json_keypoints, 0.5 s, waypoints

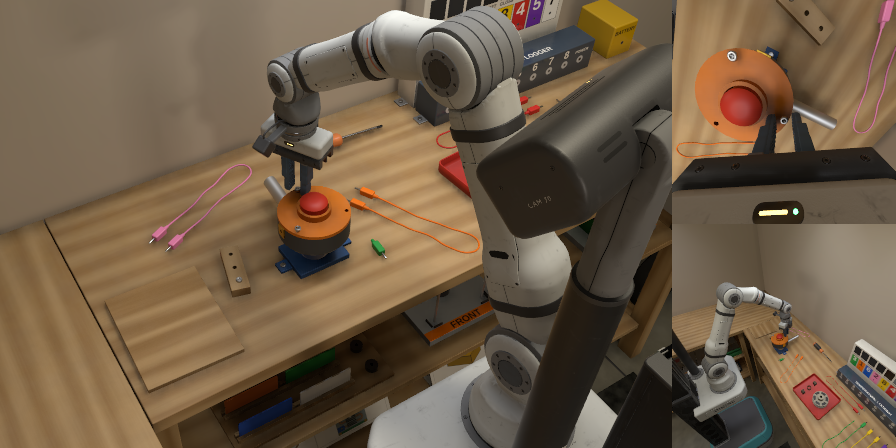R 563 75 975, 0 -1 -100, 87 49 0, 20. Base. Camera -334 593 1920, 59 -39 -71, -53 -84 2
{"arm": {"points": [562.6, 75.7, 1094.6, 545.7, 65.1, 974.6, 580.5, 84.9, 974.6]}, "base": [0.0, 0.0, 0.000]}

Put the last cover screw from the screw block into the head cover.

{"arm": {"points": [552.1, 104.1, 1120.2, 539.1, 88.9, 1000.2, 566.4, 118.3, 1000.2]}, "base": [0.1, -0.1, 0.000]}
